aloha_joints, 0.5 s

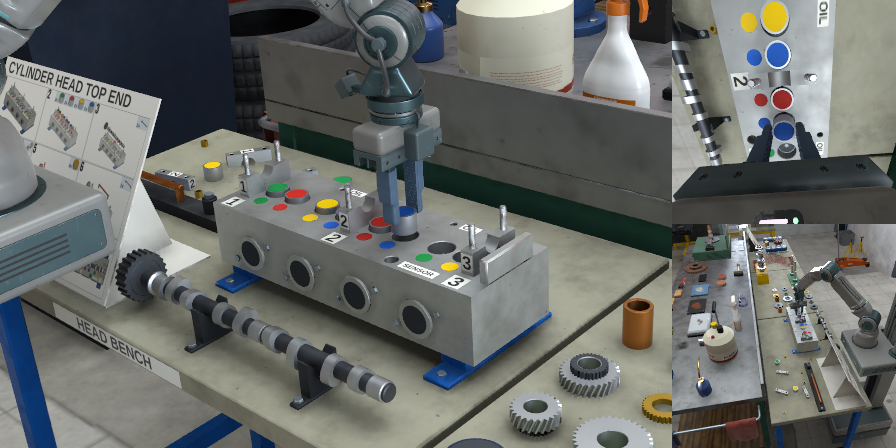R joints 39 43 -18 95 18 45 24, 403 -430 156, 0 0 -100, 100 1 0, 32. Torso joints 602. Base. Camera -470 -1262 712, 61 67 -43, 71 -70 -9
[0.676, 0.758, -0.316, 1.654, 0.310, 0.777, 0.427, 0.29, 0.602, 0.000, 0.000, 0.000]

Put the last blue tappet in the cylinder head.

[0.680, 0.804, -0.308, 1.651, 0.322, 0.738, 0.428, 0.24, 0.602, 0.000, 0.000, 0.000]
